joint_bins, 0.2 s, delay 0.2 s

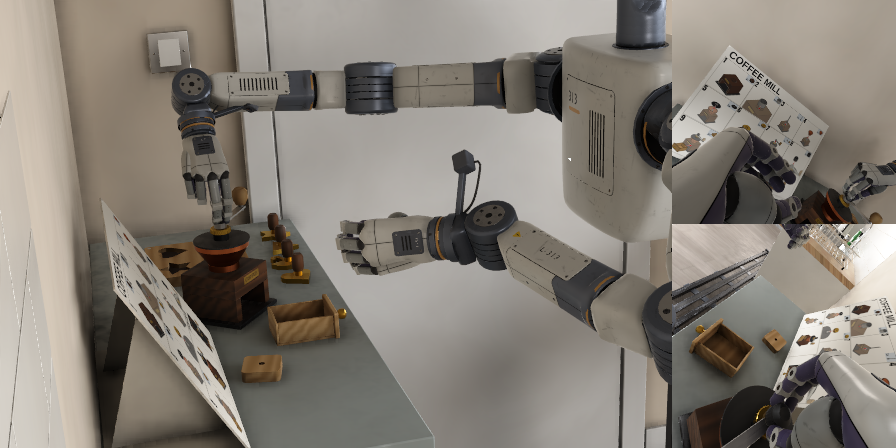R joints 86 35 -75 34 115 -96 -90, 660 -333 185, -1 0 -100, -2 100 0, 17, tips 14 29 124, 24 60 125, 6 62 124, -10 43 56, -22 42 51. L joints 48 53 -66 132 -1 -37 150, 501 24 250, 24 -96 -18, -97 -24 0, 12, tips 15 -34 125, 21 -61 126, 4 -60 125, -12 -61 122, -28 -63 109. Torso joints 676. Camera 842 1465 747, -20 -93 -31, -97 23 -6

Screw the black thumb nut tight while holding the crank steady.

128 128 128 128 128 128 129 4 128 128 128 128 128 128 128 128 128 128 128 128 128 128 128 128 128 128 128 128 128 128 29 128 128 128 128 128 128 128 128 128 128 128 128 128 128 128 128
